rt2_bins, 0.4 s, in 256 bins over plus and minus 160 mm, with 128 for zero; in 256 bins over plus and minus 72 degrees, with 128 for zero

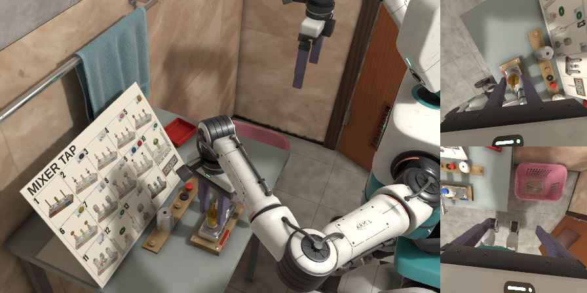R 389 -86 269, 0 0 -100, 0 -100 0, 128. L 444 353 101, 0 0 -100, 97 -23 0, 42. Camera 167 950 942, 30 -66 -69, -89 -45 4

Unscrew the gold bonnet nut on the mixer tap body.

0 128 128 128 128 128 128 0 128 128 128 128 128 49 172
